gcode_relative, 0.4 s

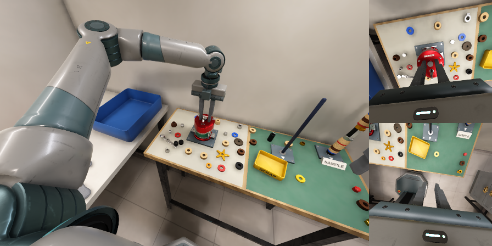R 435 -246 1048, 0 0 -100, 8 -100 0, 29. L 616 169 900, 0 0 -100, 7 -100 0, 29. Base. Camera 130 36 1320, 66 33 -68, 44 -90 0

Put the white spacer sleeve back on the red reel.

T2 G91 G1 X4.2 Y12.3 Z32.6 A0.0 B0.1 C-9.1 S28.7
